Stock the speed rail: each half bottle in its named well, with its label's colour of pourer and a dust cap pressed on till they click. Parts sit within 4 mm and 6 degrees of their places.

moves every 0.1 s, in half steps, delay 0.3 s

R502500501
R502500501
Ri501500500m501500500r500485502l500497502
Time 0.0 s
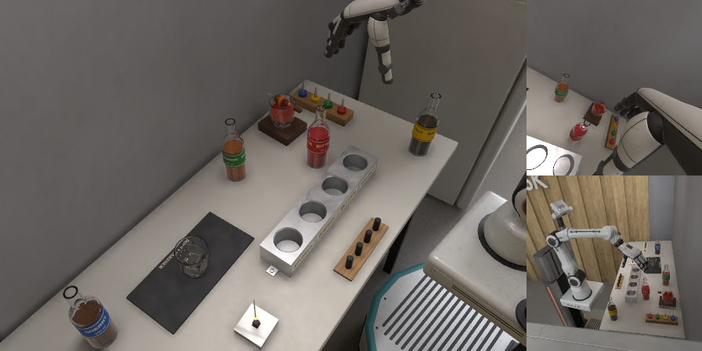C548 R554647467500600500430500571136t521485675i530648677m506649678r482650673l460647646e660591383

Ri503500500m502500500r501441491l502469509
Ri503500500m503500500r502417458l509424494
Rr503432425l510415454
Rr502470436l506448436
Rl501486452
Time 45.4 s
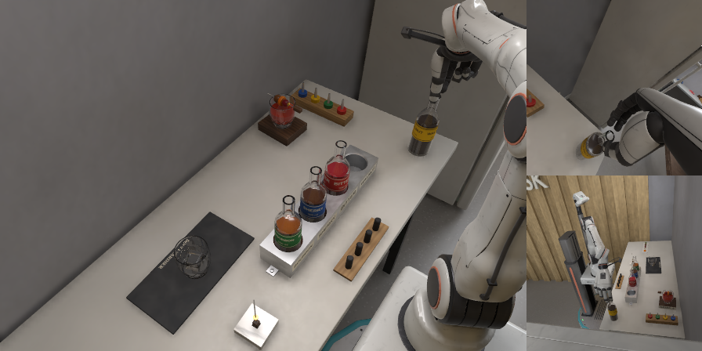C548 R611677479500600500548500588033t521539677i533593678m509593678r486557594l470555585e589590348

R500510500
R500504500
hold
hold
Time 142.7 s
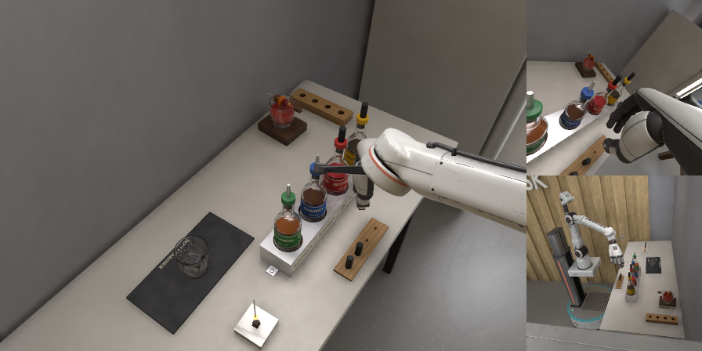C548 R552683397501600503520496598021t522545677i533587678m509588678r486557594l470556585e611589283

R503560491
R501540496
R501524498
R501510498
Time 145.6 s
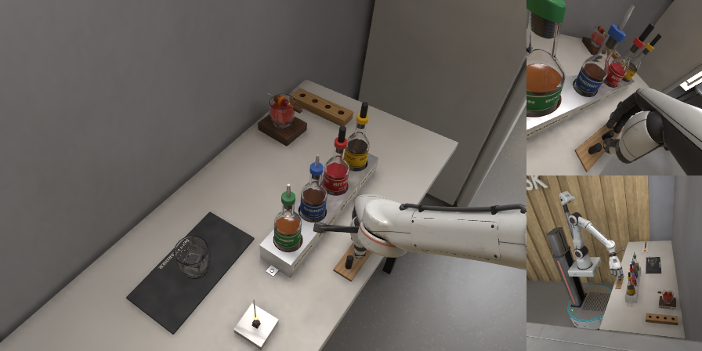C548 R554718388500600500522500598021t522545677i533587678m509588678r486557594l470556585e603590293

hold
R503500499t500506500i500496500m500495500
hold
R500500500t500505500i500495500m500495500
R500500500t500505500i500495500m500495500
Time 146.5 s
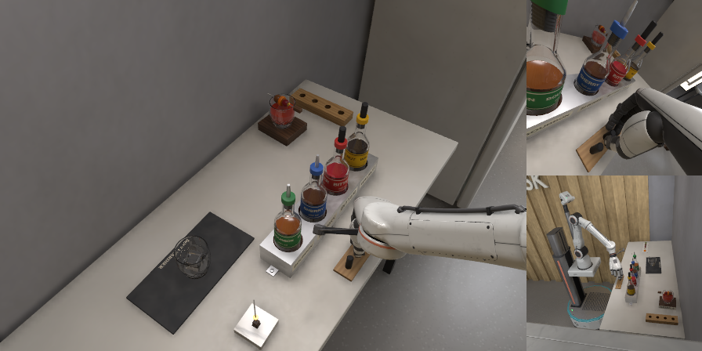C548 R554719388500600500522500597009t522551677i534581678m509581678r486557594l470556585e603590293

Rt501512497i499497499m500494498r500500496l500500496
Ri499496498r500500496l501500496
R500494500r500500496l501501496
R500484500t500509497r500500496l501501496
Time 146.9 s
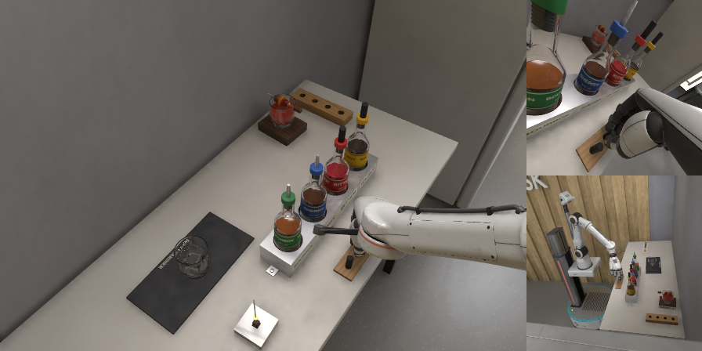C548 R554719388500600500522500597007t522552677i534580678m509581678r486557594l470556585e603590293

R500460500r500500496
R499434502r500501496l500501497
R497412503t500510497r500501496l500501497
R494398506t500511497i499495499m499493497r499501496l500501497
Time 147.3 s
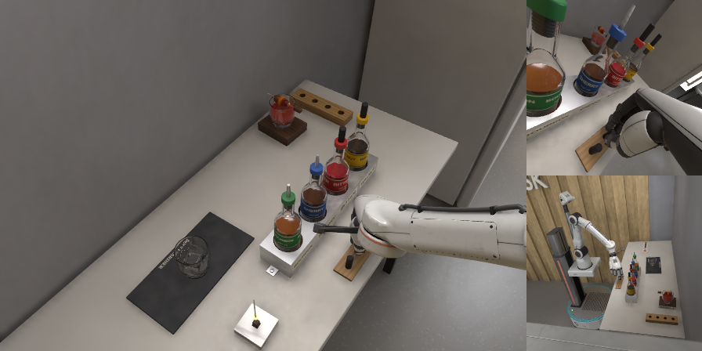C548 R554717388500600500522500598006t522553677i534580678m509581678r486557588l470557579e603590293

R488392510t501512496i499495498r499501496l500501497
R482392515i499494498l500501497
R475394521t500512496r500502498l500501498
R469396527
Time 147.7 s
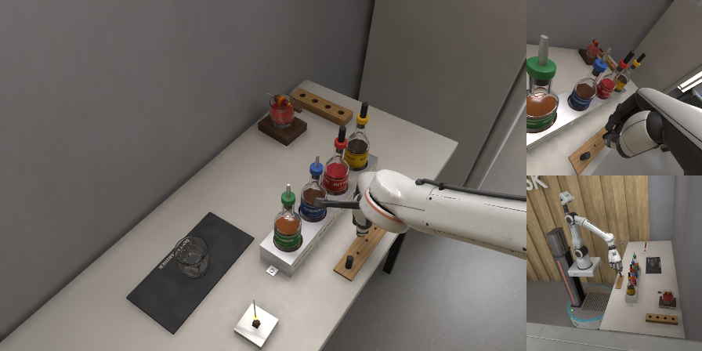C548 R553697389500600501522499597005t522554677i534580678m509581678r486558583l470558575e610589285

R462402533500502500500r500502499
R456406539500504500500
R449414545500504500500
R446424548500504500500
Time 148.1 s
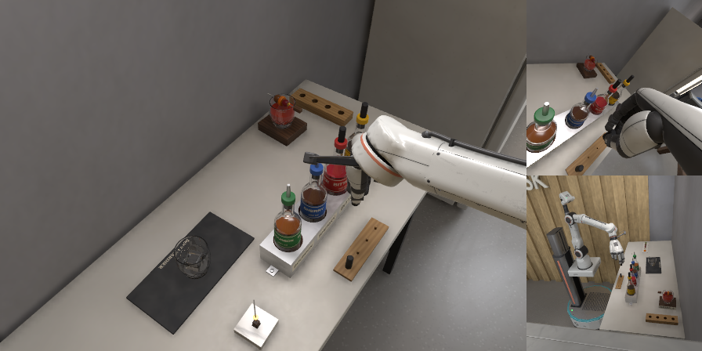C548 R548676393500600500522500597004t522554676i534579678m508580678r486559580l469559572e611589284

R446438548
R448454545500502500500
R460478534
R472498524
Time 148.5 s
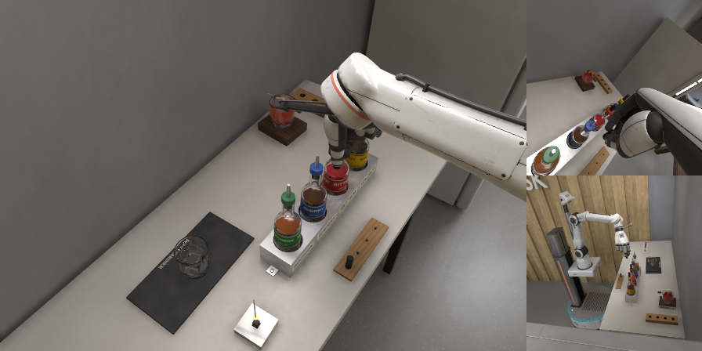C548 R537657402500600500526500597004t522554676i534579678m508580678r486560580l469559572e603590293

R486508514
R496508505
hold
hold
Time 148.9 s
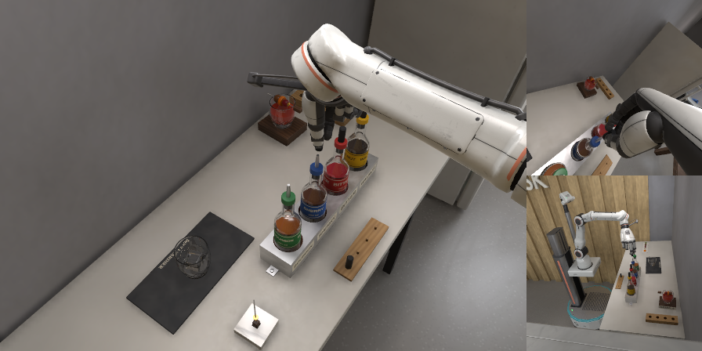C548 R528651410501600499526500596004t522554676i534579678m508580678r486560580l469559572e594593302

hold
hold
hold
Rt499511496i498494498m500492496r499501499
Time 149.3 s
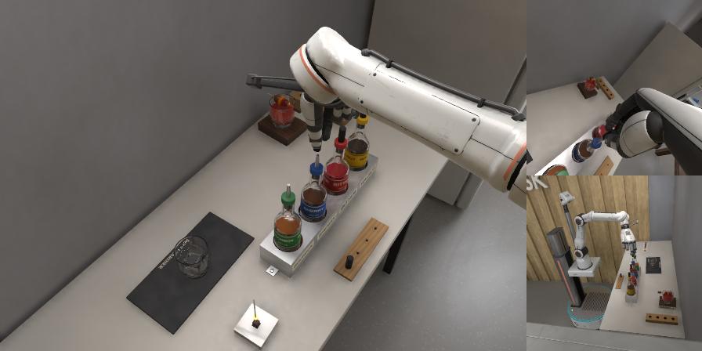C548 R527652411500600500526500596004t522554676i534579678m508580678r486560580l469559572e593593302

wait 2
R501502496503502499500
R501508496504502495500
R500520494505500493500
R500532494505498493500
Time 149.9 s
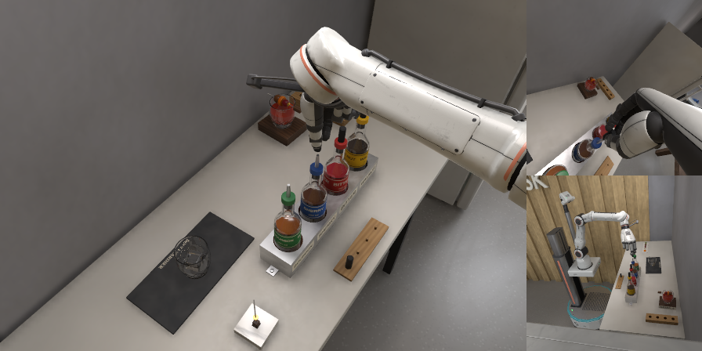C548 R527652411500600500526500596005t522554676i533579678m509580678r485561579l469559572e593593302

R500536494503500497500
R501534498
R503530499
R503522499
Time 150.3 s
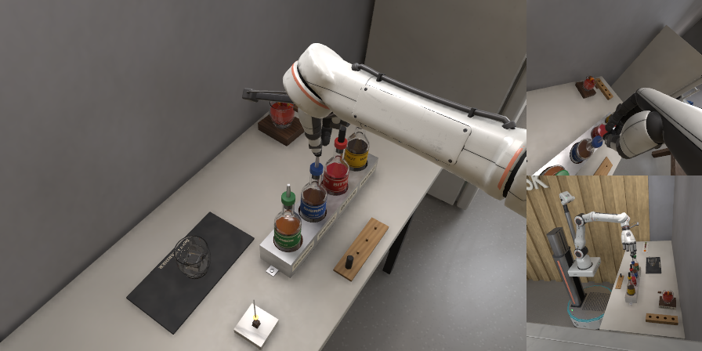C548 R527656411504600503527496596005t522554676i533579678m509580678r485561579l469559572e593593302

R503512499
R503506499
hold
Rt498512497m500493497
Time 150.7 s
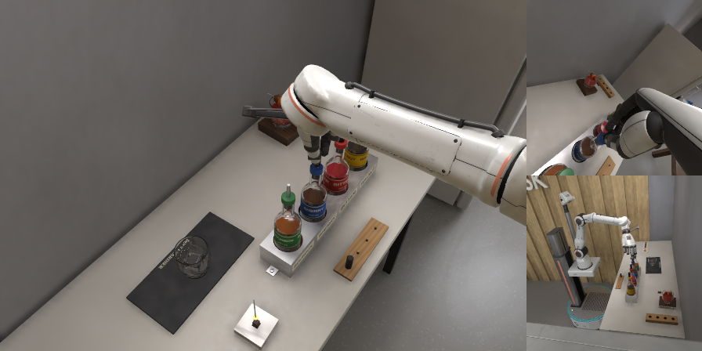C548 R527663410505600504527495596005t522554676i533579678m509580678r485561579l469559572e593593302

hold
hold
hold
hold
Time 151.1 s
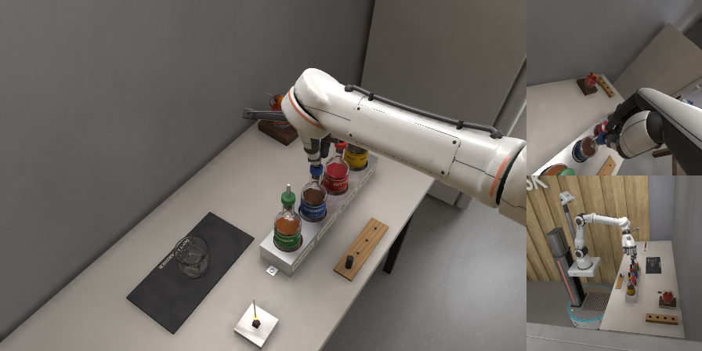C548 R528665410505600504527495596005t522554676i533579678m509580678r485561579l469559572e593593302

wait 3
R503500499t500520493i498491497m500490495r500500501l501500501
R503506499t501530487i497486494m499485492
R503516499t501531487m499484492
R501524496i497485494r500501499
R501530496l500500499
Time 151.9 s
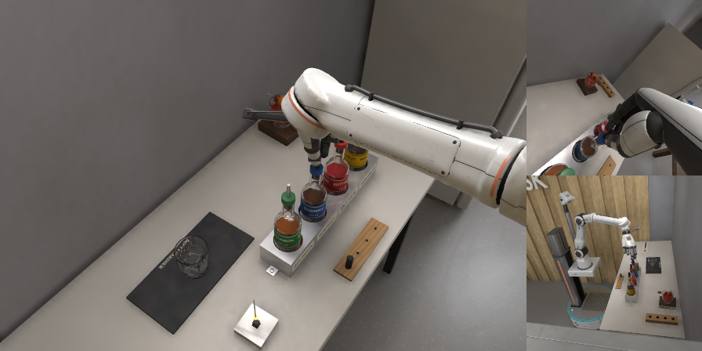C548 R528665410505600504527495596004t521554677i533578678m509580678r485561579l469559572e593593302

R503536499t504531487i497487495
R503538499
R501538498
hold
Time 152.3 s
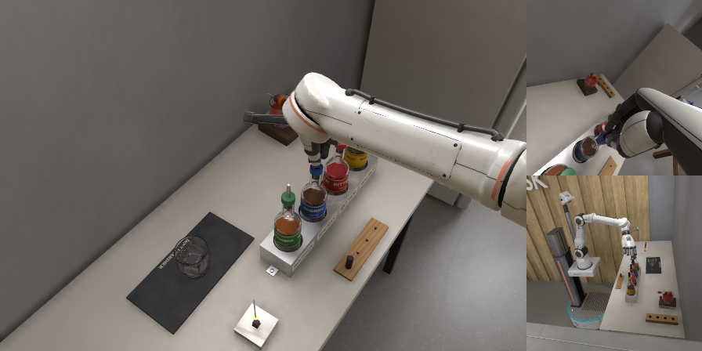C548 R528666410504600505527494596002t521555676i534578677m509580677r486561580l469560573e593593302

R501536498
R501534498
R501528498
R503518499
R503506499
R501496498
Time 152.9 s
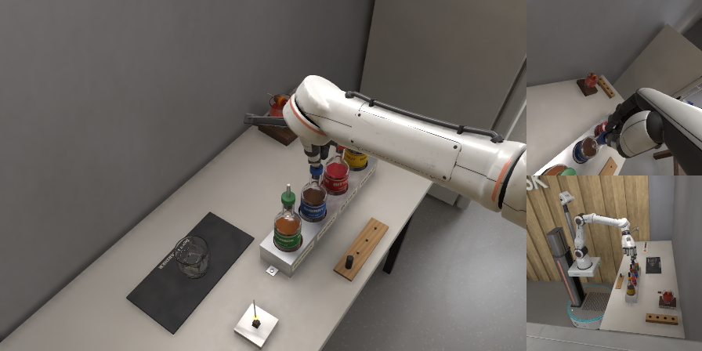C548 R528666410504600506527493596002t522555676i534577677m509580677r486561579l469560572e593593302

R501490498
R503486499t502528489m499485494
R503486499t501523491i497490496m499488495
Rt501527489i497488495m499487494
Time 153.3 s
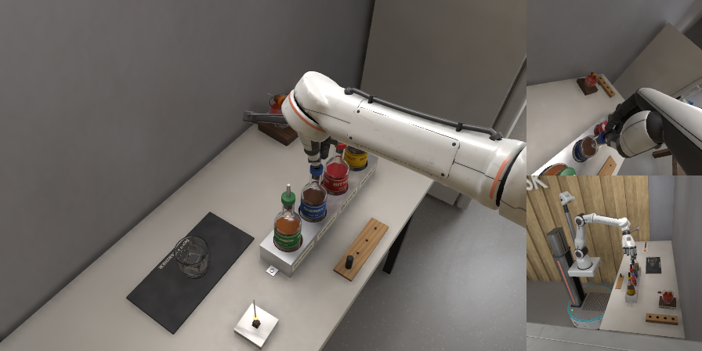C548 R528666410505600504527495596002t522555676i534578677m509580677r486561579l469560572e593593302

Rt502530488i497487495m499485493
Rt502531487i497486494
hold
hold
